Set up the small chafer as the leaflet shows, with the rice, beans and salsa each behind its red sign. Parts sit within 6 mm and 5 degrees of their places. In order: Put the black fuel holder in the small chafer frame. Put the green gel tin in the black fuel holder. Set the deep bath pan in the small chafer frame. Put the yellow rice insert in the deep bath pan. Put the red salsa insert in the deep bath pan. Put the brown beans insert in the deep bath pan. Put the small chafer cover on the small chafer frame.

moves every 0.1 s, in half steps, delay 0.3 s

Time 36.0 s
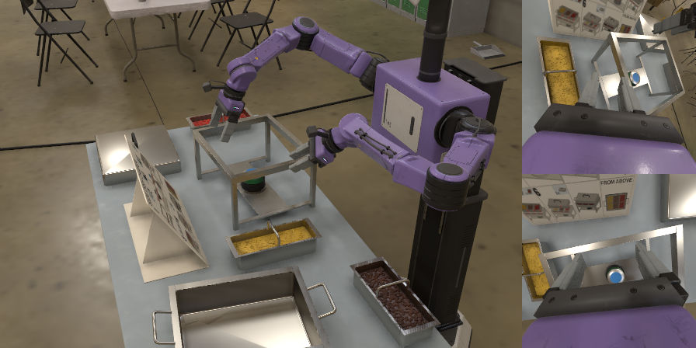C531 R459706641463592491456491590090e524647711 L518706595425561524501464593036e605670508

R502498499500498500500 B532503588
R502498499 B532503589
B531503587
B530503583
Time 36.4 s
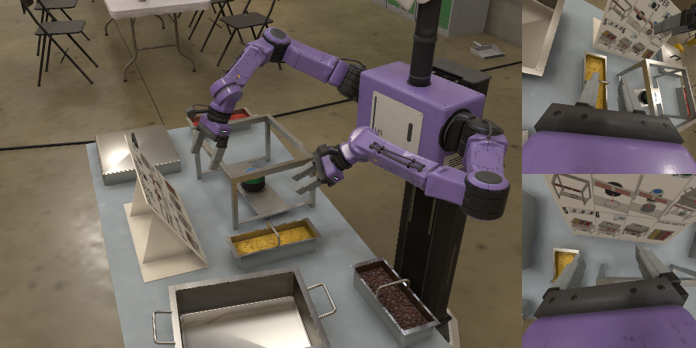C531 R453706601466592484439491579090e505647687 L519706568422561508481464591036e620670502

B529502580
B528502575
B525502569
R500500503 B523502564
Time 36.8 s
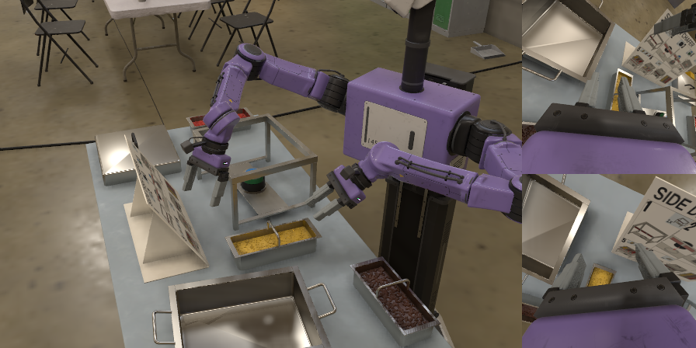C531 R457706547472593475420491559090e482647640 L530706534422561487457464583036e647670497

B519501554
B516501545
R498498504 B512501535
L498498504 B509501526
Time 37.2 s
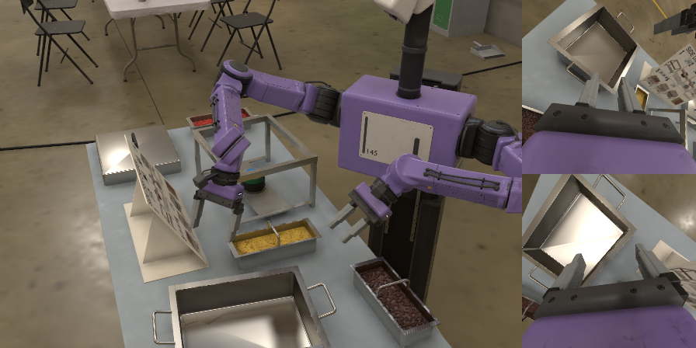C531 R468706512477593470410491543090e476647609 L543706512426561472442463573036e664670498

R498498504 B505501515
R496498505500502500500 L497498502500502500500
hold
L498498504
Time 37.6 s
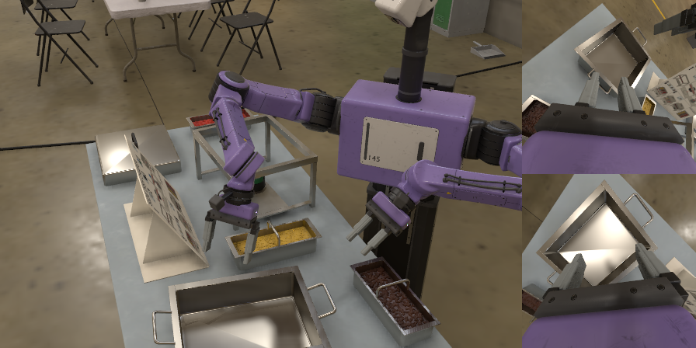C531 R476706496480592468406491534090e475647596 L550706503429561466436463568036e671670500

hold
hold
R489508496500496503460 L500504500503494500500 B500500500
R477516493496490505460 L497508502506488501500
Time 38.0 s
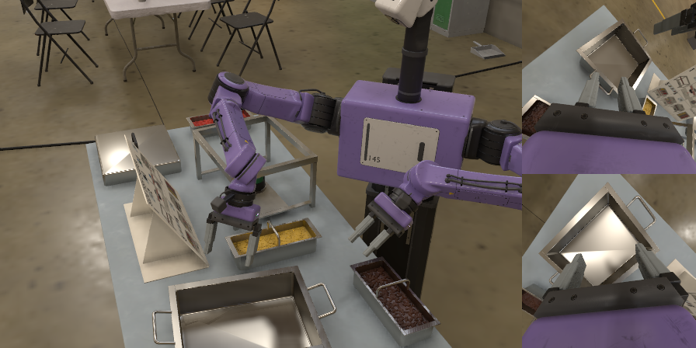C531 R476706496480592468407491535090e475647596 L550705503429561466436464568036e671670500

R454528490493480511460 L492518506510478500500
R437540488491472515500 L488526507514470502500
R417552488489466519500 L485538509517462502500
R404560491486462521500 L481548512520456502500
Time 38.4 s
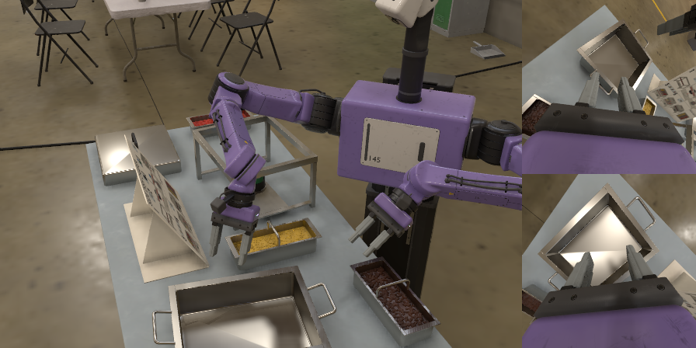C531 R475707495479592467406490532050e474648596 L550706503430562465434462565036e669670499

R396566497484460522500 L479558516521454504500
R393568502486460524500 L479566519521452504500
R395568508486460524500 L478570520521452504500
R397566511484460525500 L478574520519452505500
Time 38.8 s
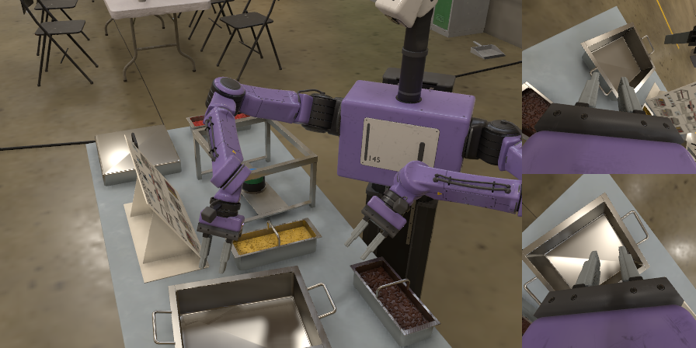C531 R463714493477588458403483517036e471654600 L548712504436564458424457549036e660672498

R409562513484460525500 L479576522519452505500
R417556511484462525500 L479576522518452506500
R432550507486466524500 L480572520518454506500
R443546501488472520500 L482566516516454508500
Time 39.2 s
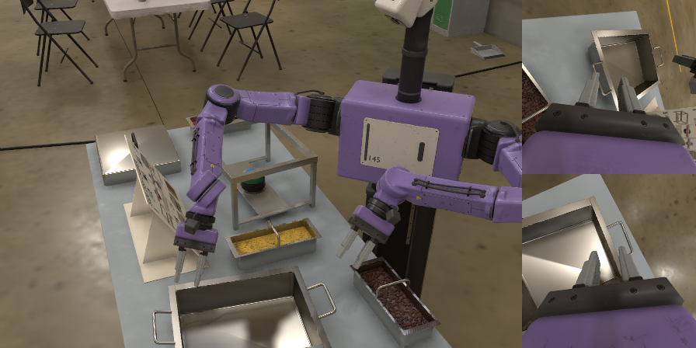C531 R449723494477583449404474501036e469660604 L545721507445568451417452527036e651675497

R459540494491480515500 L484560512516458508500
R472534487495488509500 L486554508513464507500
R485524487496494505500 L487548500509474505500
L487540493505484504500
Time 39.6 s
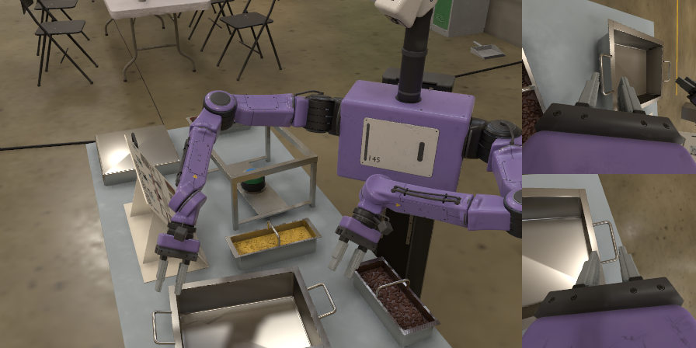C531 R437732495478575438409461485036e467667607 L542733510456571445415447499036e637682499

L491528492
hold
hold
hold
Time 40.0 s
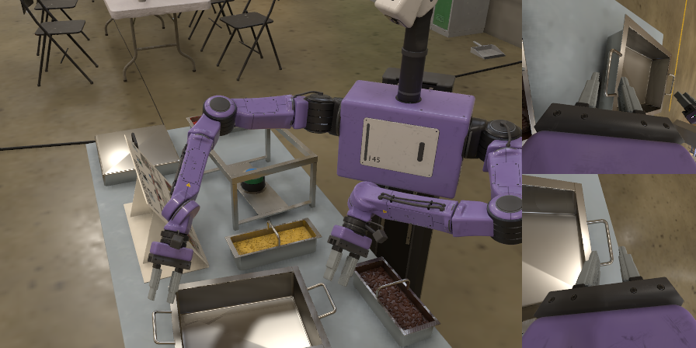C531 R435736493478573436411458482036e467669606 L540739510462573443418445485036e633685500

hold
R497510490 L497506492
R494522479 L493512488502498499500
R489536466 L488520481
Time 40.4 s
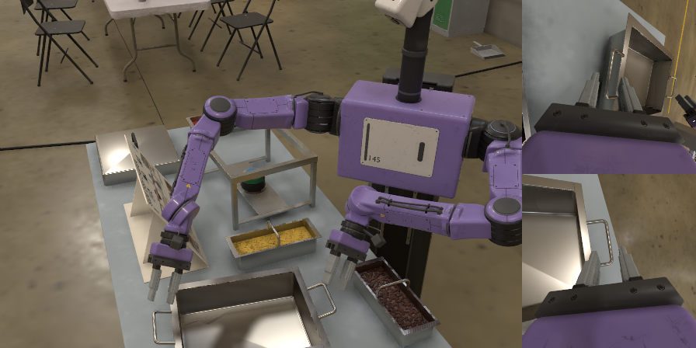C531 R435736493478573435411458482036e467669605 L539741509462573443418445484036e632686500

R487546457 L487524480
R486548455 L486528478
R487548457 L487528477
R488542461 L488524479
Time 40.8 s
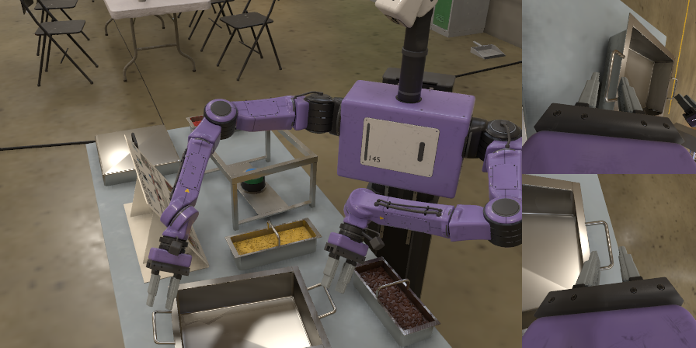C531 R433740489478573436411458482036e468671600 L538743507463573443418445483036e632688501

R490536467 L489520483
R493524478 L491514489
hold
hold
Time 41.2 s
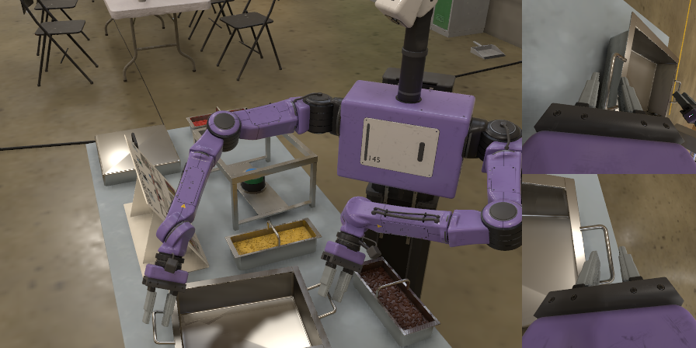C531 R431746483478573436411458482036e471676592 L536747504463574443418445482036e631690501

hold
R500500500
hold
R500500500500500500464 L500500500500500500464
R500500500
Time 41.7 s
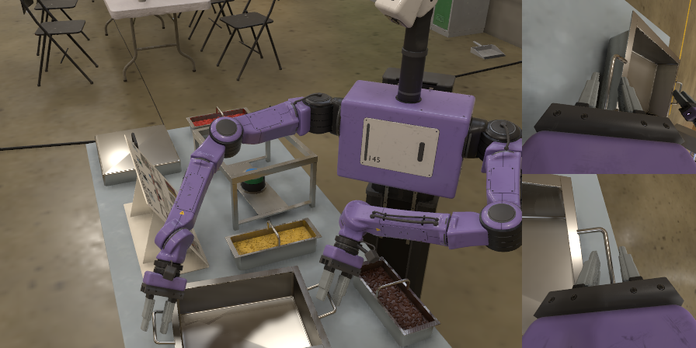C531 R431748481478573435411458482036e472678590 L535748503463573443418445483036e631691502

hold
R500500500500498500500
R500496500 L503496500
R501480502 L503480500500502500500
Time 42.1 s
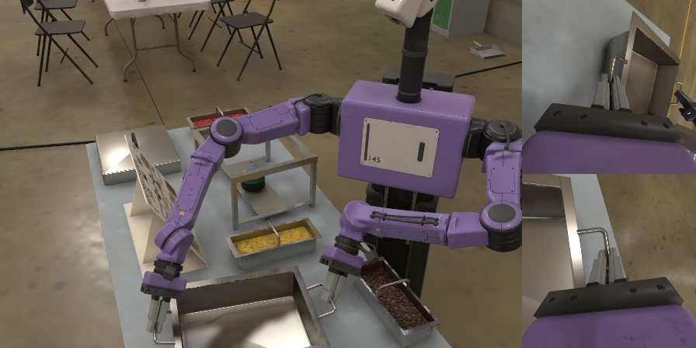C531 R431748481478573435411458482007e472678590 L535748503463574443418445482007e631691502

R503460508500500500500 L506458498500504500500
R510422520500506500500 L517424489500510500500
R521390534498512501500 L531394484498516501500
R535368549498518501500 L548374473498522501500
R545360558498522501500 L559366465498526501500
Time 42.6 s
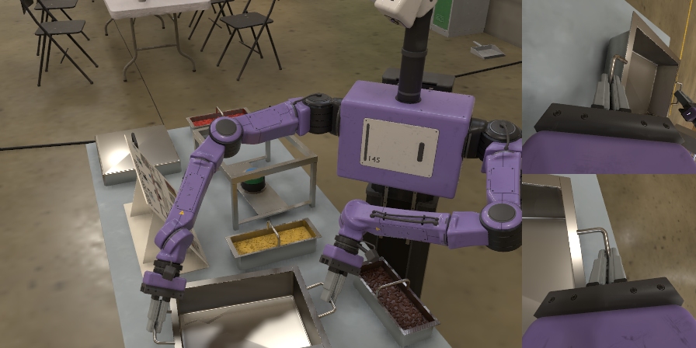C531 R431746482478574436411458483007e471675591 L535746503463574444418446482007e632689501

R559362563497526500500 L568366457498530501500
R568366564497526500500 L574370452498530501500
R581370561497528500500 L582374449498530501500
R589374560497528500500 L589378446497530502500
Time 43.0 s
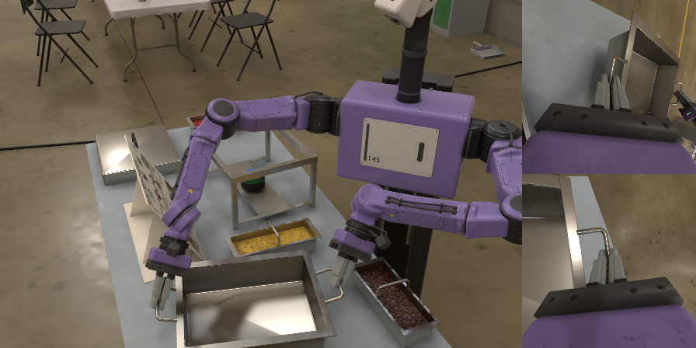C531 R435729488471574439410458492007e468663602 L541729499458574448417446491007e645680497

R600380557498528501500 L593384440497530502500
R606384555498528501500 L594388435497530502500
R608386550500530500500 L590390430496532501500
R605388547500530500500 L585392426496530501500
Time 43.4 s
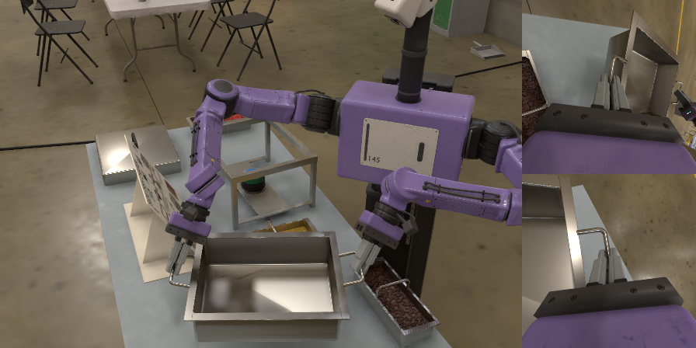C531 R445713496463574443409458504007e468657610 L551713492450574455416446502007e660676498

R597394543500528500500 L573396428496528501500
R584404539500524500500 L561404435496524501500
R566420530500518500500e520458497 L545422447496518501500
R547438522500512500500 L532438460496512501500
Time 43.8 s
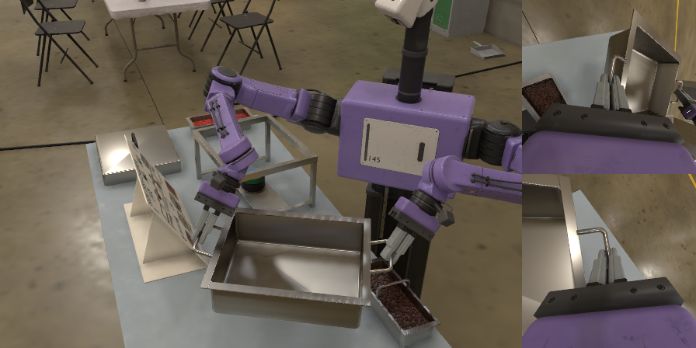C531 R462695505453573451412458521007e471646614 L566695481442574466418445518007e681671504

R528460513500506500500 L519460475
L511476484496502501500
hold
hold
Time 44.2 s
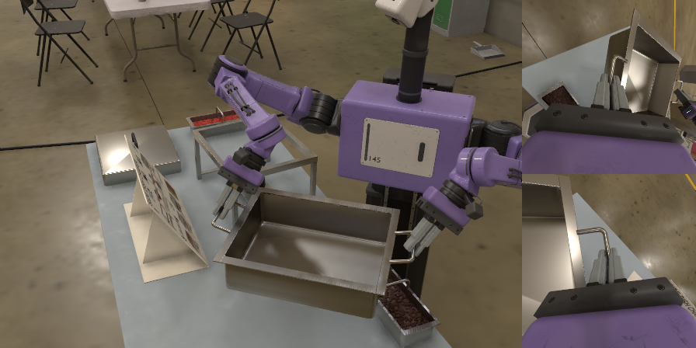C531 R472684509448573456415458531007e474640613 L573684474439574472421445527007e685668506

L503498498
hold
hold
B496500504
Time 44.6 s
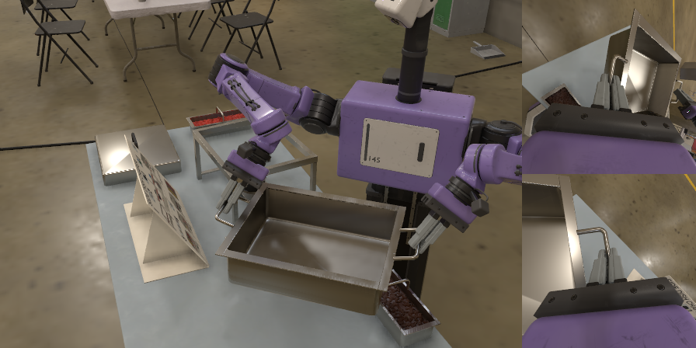C531 R473682509447573456415458533007e475640613 L573682473438574473422445529007e685668506

B489500512
B479500522
R506492508 L510496503 B470499532
L511494504 B461498542
R508492507 B454498550
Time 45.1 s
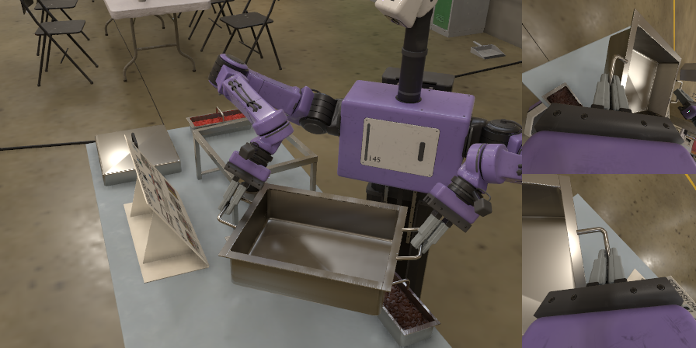C531 R477683509448573455414458530007e476640613 L578682475439574471421445527007e689668511

B447497555
L506498501 B441497561
R501496504 B435496568
B431495572
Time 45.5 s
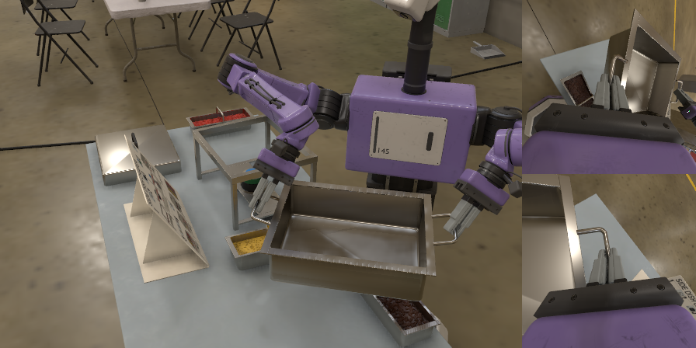C531 R498682510454573449411458519007e483640613 L602682490443574464418445516007e707668540

B427495577
R501494504 B425494578
B423494578
L500498503 B423494579
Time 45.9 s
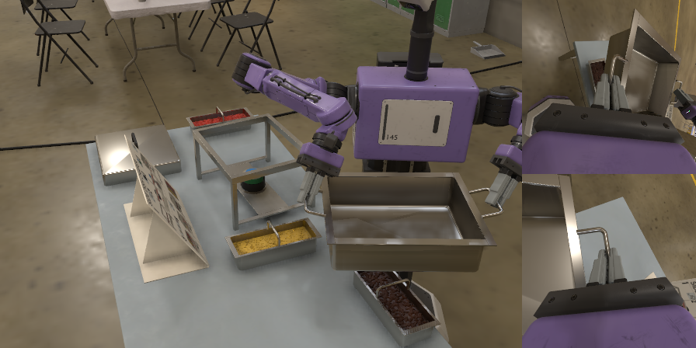C531 R529682517466573441409458501007e493640615 L635682518452574453417445500007e728668588

B423494577
B425495577
B428495574
B433495569
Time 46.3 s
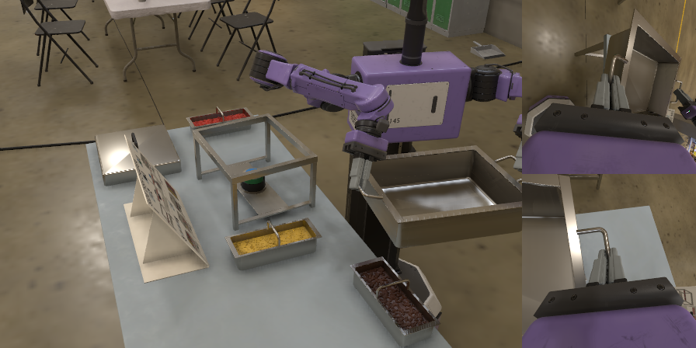C531 R560682533480573435411458481007e504640620 L664682557463574443419445481007e739668646

B437496565
B443496557
R494498499 L500500497499498498500 B450497550
B457498544
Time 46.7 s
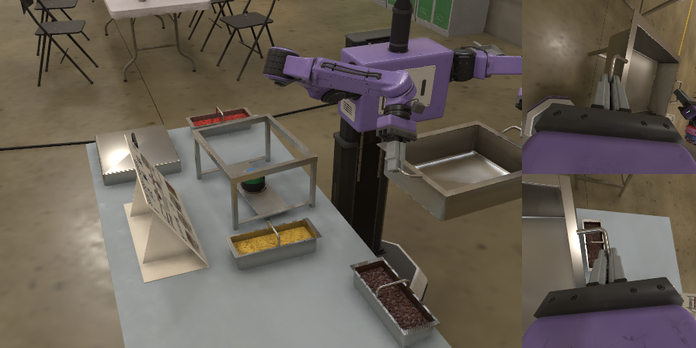C531 R582682550492573432416458465007e511640625 L680682593474574437423445467007e739668687

L502500496 B465498534
R495500496 B474499527
L502500496 B483499518
R496500495 L502502493 B491499508
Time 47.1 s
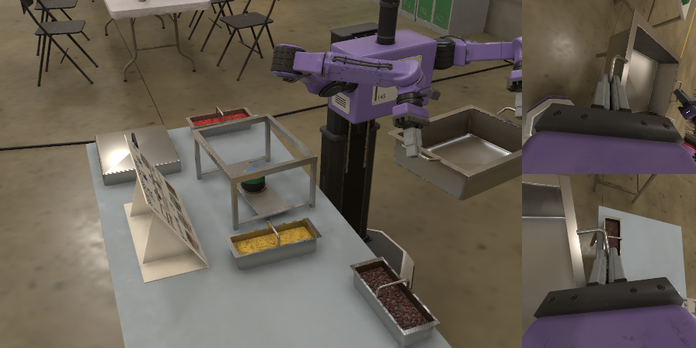C531 R597682567501573431422458454007e516640631 L688682622483574435429445457007e732668726

B497499501
B500499493
B500499485
B500499478
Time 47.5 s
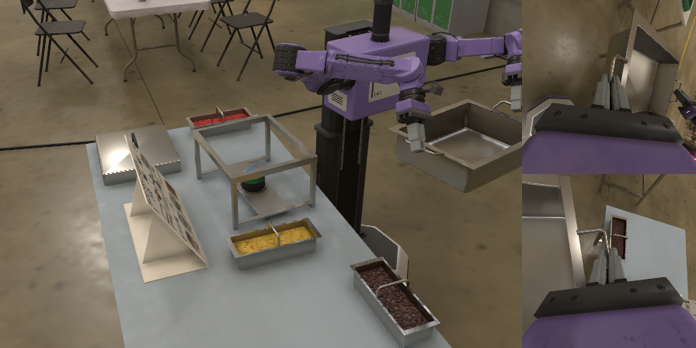C531 R600682572504573432423458451007e518640634 L689682631485574434430445454007e728668740

R494494505 L500498503 B499499469
B499499461
R494496502501498502500 B498499453
L499498498499498498500 B498499446
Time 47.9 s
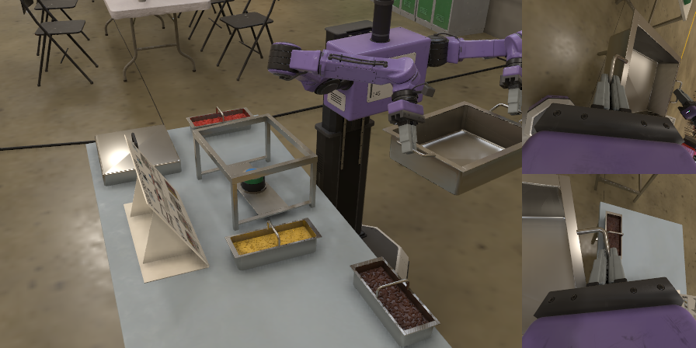C531 R590682572500573432421458456007e512640639 L682682625481574435428445458007e728668732

R494498502 B497499440
B497499434
R495496504 B497499429
B497499424
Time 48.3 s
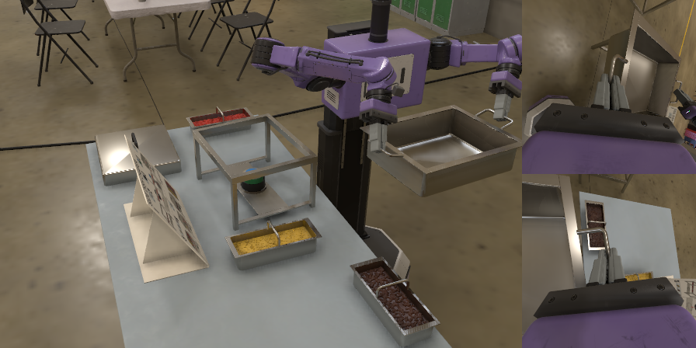C531 R570682574491573432416458466007e502640648 L668682616473574438423445467007e727668719

R497496502 B496499419
B496499415
B496499412
R496496505 L501498502497498500500 B496499409
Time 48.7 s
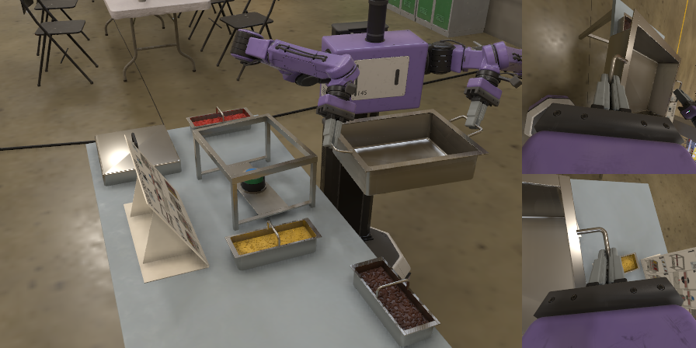C531 R534682584476573436410458486007e483640675 L639682603460574446418445485007e719668688

B495499408
B495499406
B495499406
B495499406
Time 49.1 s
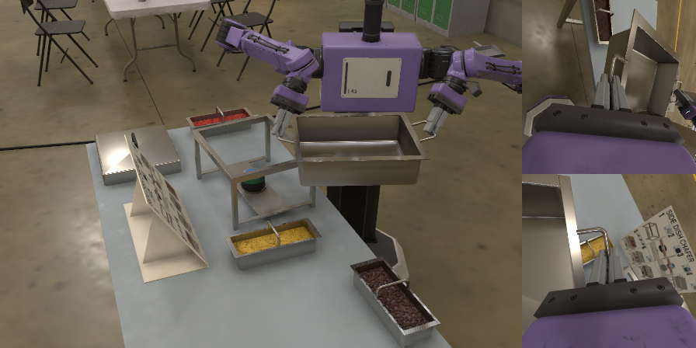C531 R499682605461573444410458508007e471640705 L605682598448574457417445506007e703668660

B495499407
B495499408
B496499411
B496499415
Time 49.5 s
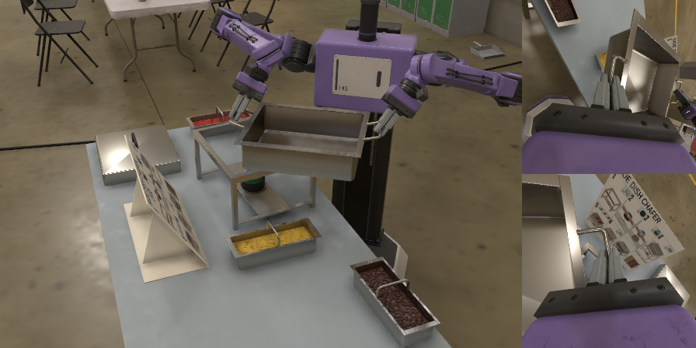C531 R472682631450573454414458528007e468640730 L574682600440574469420445524007e687668642

B496499419
R501496502 B495499423
B496498428
B496498433
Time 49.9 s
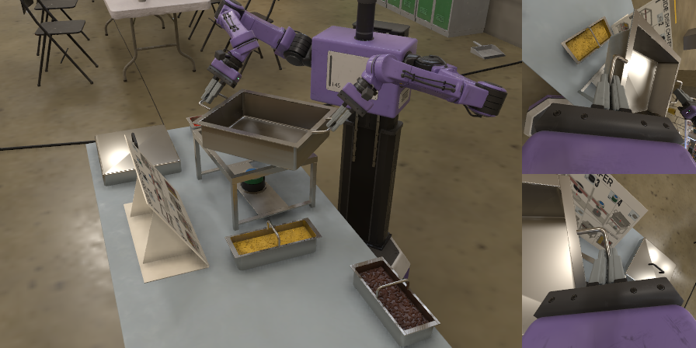C531 R448682668439573468424458549007e471640769 L539682611434574486429445544007e655668621

B496498440
R502498499 L504500495 B496498447
B497498453
B497498461
